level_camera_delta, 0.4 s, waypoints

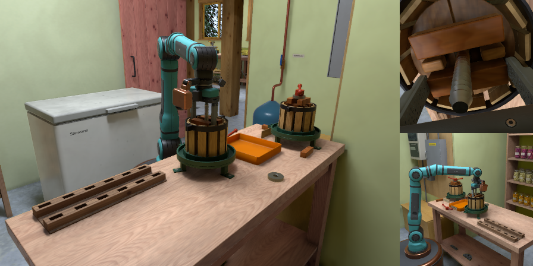R 14 292 1027, 0 100 0, 73 0 -68, 93. Base. Camera 500, 0 32 95, 100 0 0

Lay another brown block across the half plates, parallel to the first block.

R500501500500500500515
